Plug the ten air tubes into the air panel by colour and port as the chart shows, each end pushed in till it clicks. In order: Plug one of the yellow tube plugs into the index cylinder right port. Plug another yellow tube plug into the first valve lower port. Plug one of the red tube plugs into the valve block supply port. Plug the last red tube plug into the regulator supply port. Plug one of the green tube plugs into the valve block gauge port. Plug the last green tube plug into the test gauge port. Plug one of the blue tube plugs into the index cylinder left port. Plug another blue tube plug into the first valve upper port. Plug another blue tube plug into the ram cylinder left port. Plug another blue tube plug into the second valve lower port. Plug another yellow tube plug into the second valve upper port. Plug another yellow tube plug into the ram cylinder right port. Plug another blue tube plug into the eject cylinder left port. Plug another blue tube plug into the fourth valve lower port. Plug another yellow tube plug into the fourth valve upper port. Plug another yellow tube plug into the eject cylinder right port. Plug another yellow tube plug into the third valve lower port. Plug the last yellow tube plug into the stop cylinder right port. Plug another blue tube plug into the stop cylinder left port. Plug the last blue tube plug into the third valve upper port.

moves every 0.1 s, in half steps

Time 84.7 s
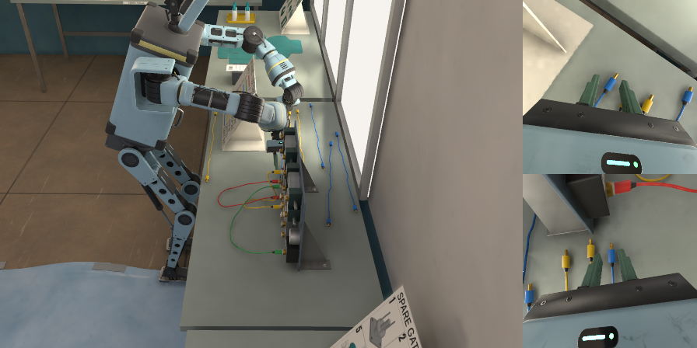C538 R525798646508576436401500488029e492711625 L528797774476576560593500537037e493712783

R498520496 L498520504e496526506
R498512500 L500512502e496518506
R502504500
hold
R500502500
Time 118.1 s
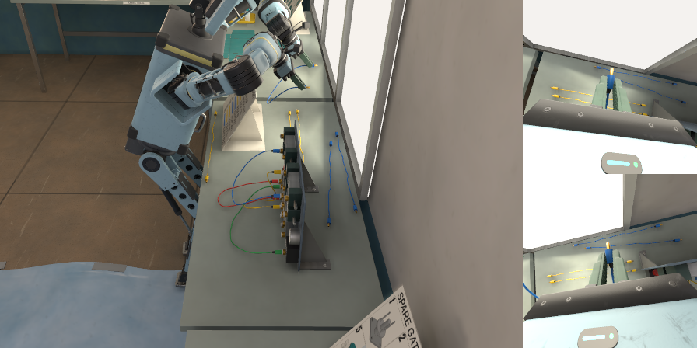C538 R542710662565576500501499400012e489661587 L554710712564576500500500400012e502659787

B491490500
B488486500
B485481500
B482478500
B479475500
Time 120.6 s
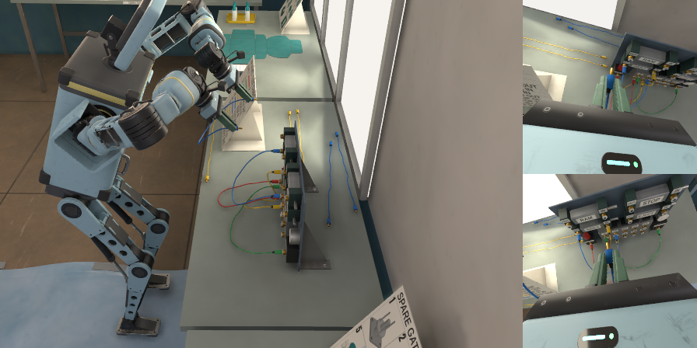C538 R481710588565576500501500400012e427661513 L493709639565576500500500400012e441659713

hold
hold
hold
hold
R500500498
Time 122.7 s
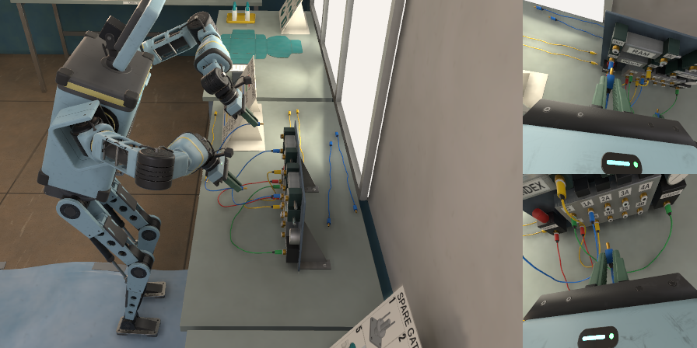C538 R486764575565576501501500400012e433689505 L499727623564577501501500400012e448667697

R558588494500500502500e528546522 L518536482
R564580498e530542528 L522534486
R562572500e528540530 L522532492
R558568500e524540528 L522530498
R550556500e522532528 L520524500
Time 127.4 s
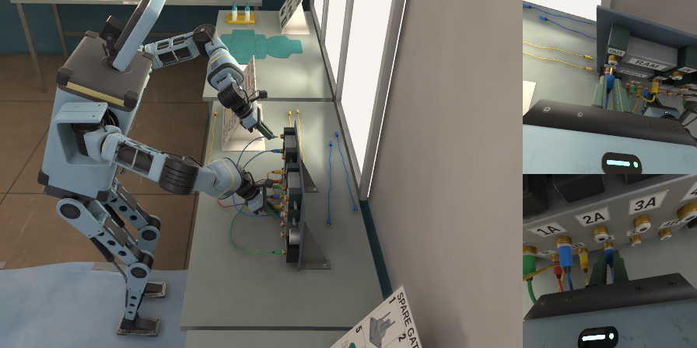C538 R517790572565576501501500400012e445705520 L513738622564577500501500400012e453677692

L512500500
L512498500
L514498500
L514500500
L512502498500500500500
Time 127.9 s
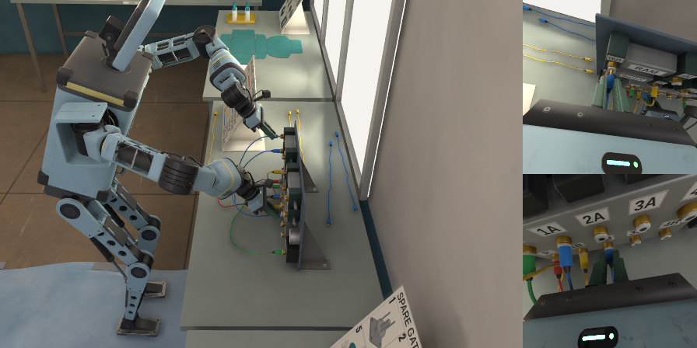C538 R517790572565576501501500400012e445705520 L515738622564577500501500400012e453678691

hold
hold
hold
R502502500500500500500
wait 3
R500502498500500502514 L520500502
L530498504500500496500
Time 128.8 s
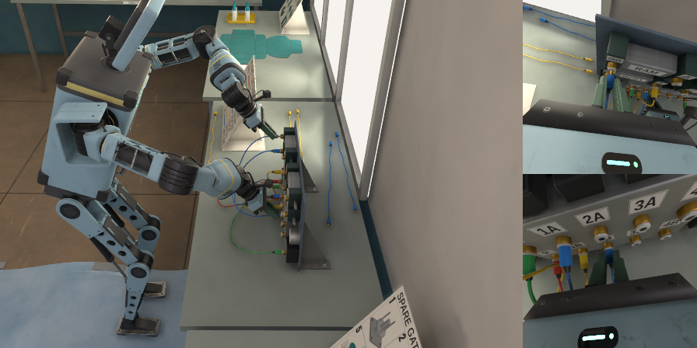C538 R517790572565576501501500400019e445705520 L516738622564577501501500400012e453678691

L534498508500500492500
L538496510
L544496512
L548496512500498490500
L548496512
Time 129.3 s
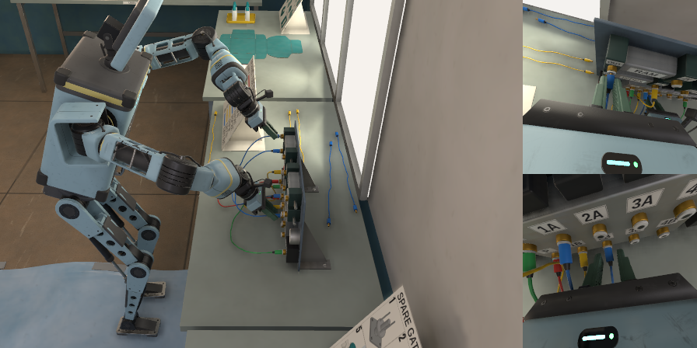C538 R516790572565576501500500400026e445705519 L517738622563577500499500400012e453679691

L540496512
L516498506500496494500
L498500498500496498500
L494502498
L494502498
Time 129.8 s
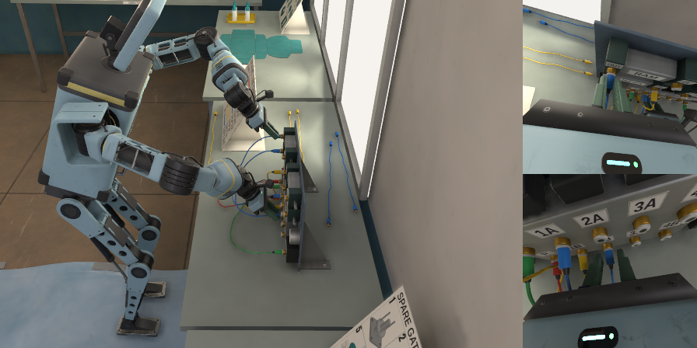C538 R518790572564577501501500400026e445705520 L518738622565576501501500400012e453679691

hold
R498500500
hold
hold
R498498500
hold
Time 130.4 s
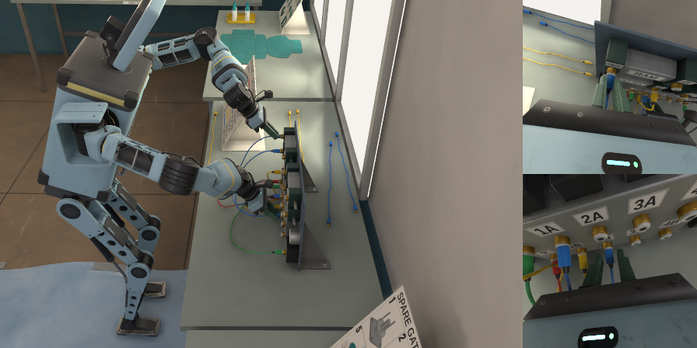C538 R517790572564577501501500400026e445705519 L518738622565576501501500400012e453679691

hold
hold
L498500500500500500500
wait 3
L498500500500500500514
hold
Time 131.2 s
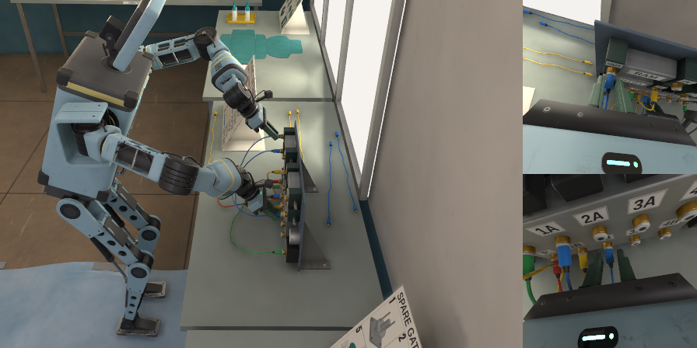C538 R517790572564576501501500400026e445705519 L518738622565576501501500400025e453679691

hold
hold
R496496500 L498496500
R488488500 L488488498500500502500
R478474500 L476478498
R466458500 L466466502500500502500
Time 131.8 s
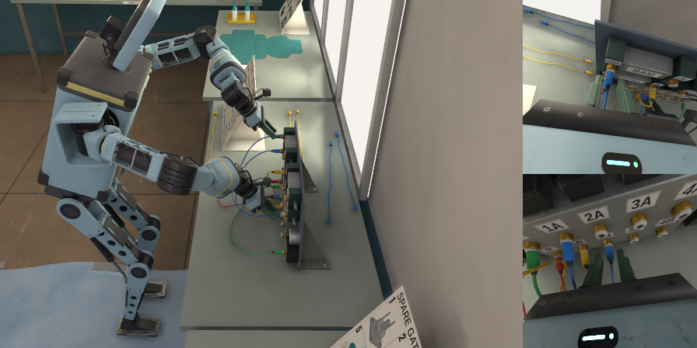C538 R514787572564576501501500400026e444703517 L515735621565576501501500400026e453677692

R454444500 L460462512500496502500
R444432502e474454466 L454470536500486500500
R436426502e472450468 L452486558500478500500e486472538
R434422500e468454468 L456500574500474500500e488478540
R434422502498502502500e470458472 L463512580500470502500e490488544
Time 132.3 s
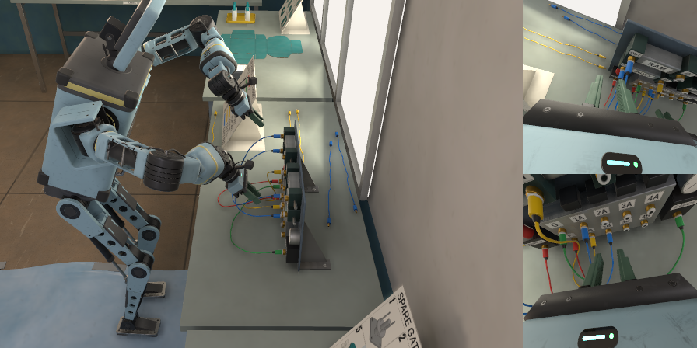C538 R501771572565576501501500400026e437692508 L504729631564576508512500401026e450670700

R442422510500510502500e482458488 L465516582500470502500e490494544
R454430518500518500500e500462510 L467518582500470502500e490498540
R474446528500528500500e524464536 L465516582500468500500
R488462534500534502500 L465520582500468500500
R496468534500536502500 L465520580500470502500
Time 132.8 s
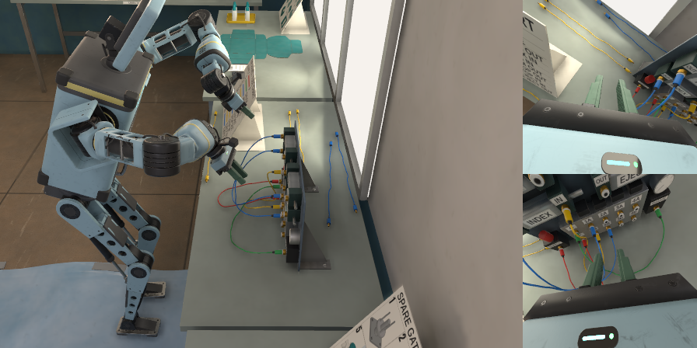C538 R489752577563577488481500402026e439683513 L493734655558577527543500410026e446670713

R496468534500536500500 L465520580500470502500
R494470534500536500500 L462524580502470500500e486504540
R494474534500536500500 L463526580502470500500e484502540
R494474534500536500500 L463526578500470500500
R492478534500536500500 L462530578500470502500
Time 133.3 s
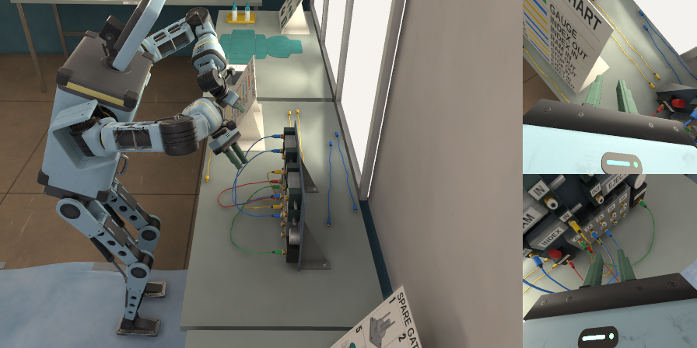C538 R487744586555577468449500414026e448678531 L483740677548577542566500425026e442672725

R492480536500534500500 L463532578500470502500
R494484534500534500500e518488568 L462534576500470500500e482520542
R494488534500534500500e512476572 L462536574502472500500e480516542
R492490534500536500500e508474574 L464538572500472500500
R492492536500536500500e502476570 L464540572500472500500
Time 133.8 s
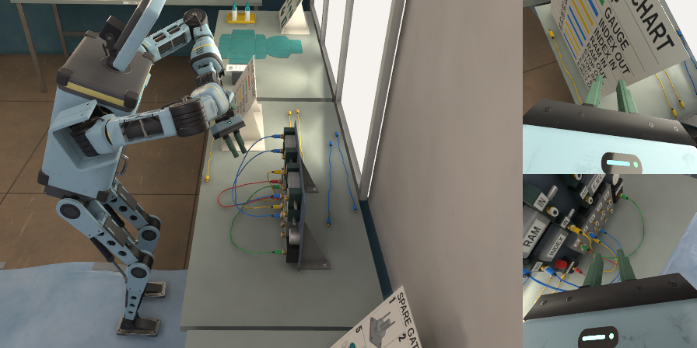C538 R485740595542576451424500435026e452674550 L472750697534577554584500446026e437678737

R492496536500534500500e500478572 L462542572500472502500
R490502536500534502500e498484568 L462544572500472502500
R492500536500536500500e496488568 L464542570500472500500
R492506536500534500500e494490570 L464546570502474500500
R492506536500534500500e490490568 L464544570502474500500
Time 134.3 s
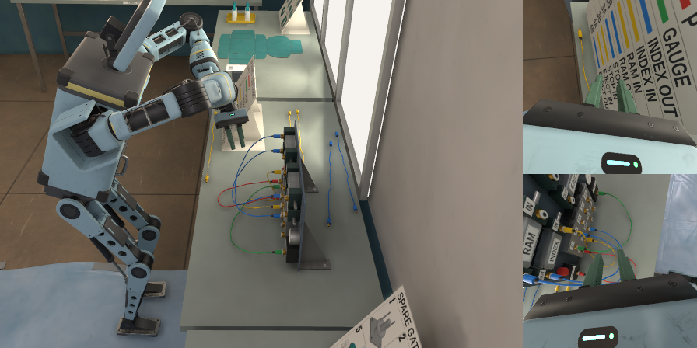C538 R483740605523576439407500464026e451670569 L462762717519577561595501469026e429686749

R490508538502534500500e490498566 L464544568500474500500e456548546
R490510536500534500500e494510558 L464544566500474502500e456552544
R494502532500530500500e496514548 L470532558500476500500
R494508524500524502500 L474530546500482500500e462530530
R496504518500518500500 L482522534500486500500e470528522
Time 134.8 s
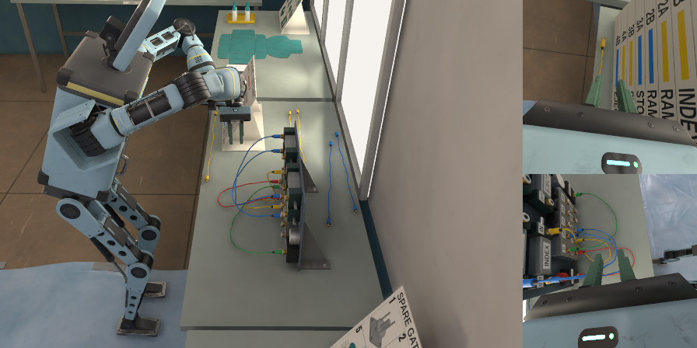C538 R481742614504576435400499493026e449673583 L453772733505577564600501491026e418696759

R496502512500512500500 L488514524500490500500e482520510
hold
L500500502
hold
hold
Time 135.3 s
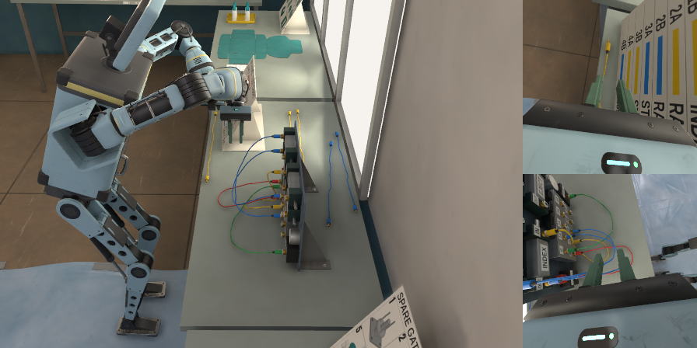C538 R480742615501576435400499498026e449674585 L452774736502577564600501496026e415699761

L500500500
hold
R502500500
hold
R502500500
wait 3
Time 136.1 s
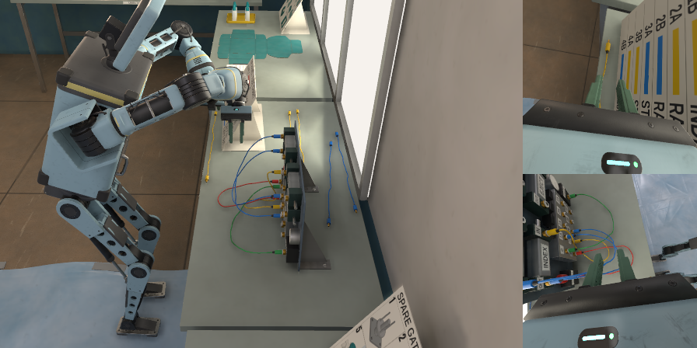C538 R481742615501576435400499498026e449674585 L452774736502577564600501496026e415699761

Re506508492
Re510518486
Re512524482
Re508518490
hold
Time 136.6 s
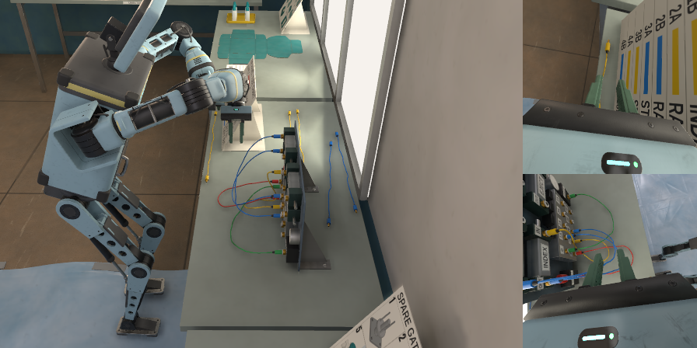C538 R481742615501576435400499498026e451678583 L452774736502577564600501496026e415699761

hold
hold
hold
B495504500
B487511500
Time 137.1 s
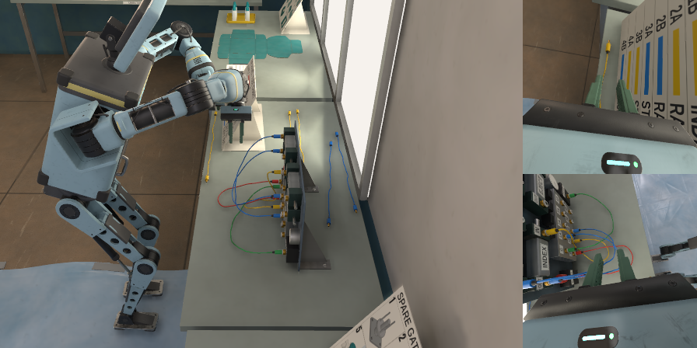C538 R480743616501576435400499498026e451678584 L451774737502577564600502496026e414699762

B479519500
B471525500
B466530500
B463532500
B463531500
